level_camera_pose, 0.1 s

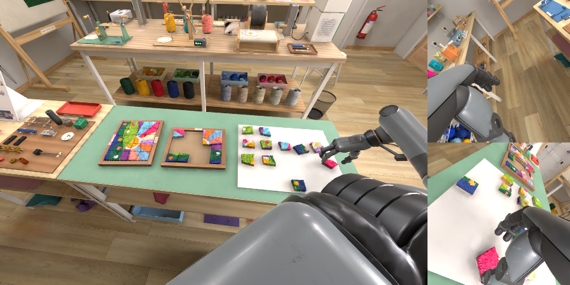R 510 575 380, 0 100 0, -97 0 23, 64, tips 17 7 124, 27 87 125, 6 87 125, -13 41 66. L -633 323 46, 0 100 -1, 99 1 15, 96, tips 17 13 122, 29 -106 123, 6 -107 125, -18 -107 121. Base. Head -31 50. Camera 632, 0 77 64, 100 0 0
R628644345500600500403500523064t500500500i500500500m500500500r500500500 L342581261500600499599501515096t500500500i500500500m500500500r500500500 B500500500 E500500

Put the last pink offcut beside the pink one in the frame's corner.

R628645345500600499402500517065
